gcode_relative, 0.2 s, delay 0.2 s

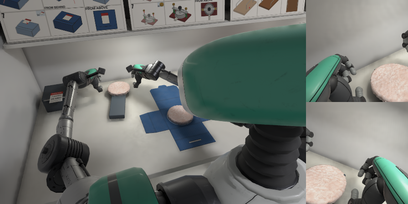R 785 25 872, 32 30 -90, 95 -10 31, 18, tips 17 24 106, 17 70 107, 6 43 75, -10 40 66, -21 39 60. L 803 180 875, 25 -37 -89, -95 10 -31, 18, tips 17 -24 106, 17 -70 107, 6 -44 74, -10 -41 66, -22 -39 60. Base. Camera -15 202 1406, 73 -26 -63, -33 -94 0

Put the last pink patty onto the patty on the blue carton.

T1 G91 G1 X-2.9 Y2.1 Z-11.0 A0.0 B0.0 C0.0 S17.9
T2 G91 G1 X-4.5 Y-4.2 Z-11.8 A0.0 B0.0 C0.0 S17.9
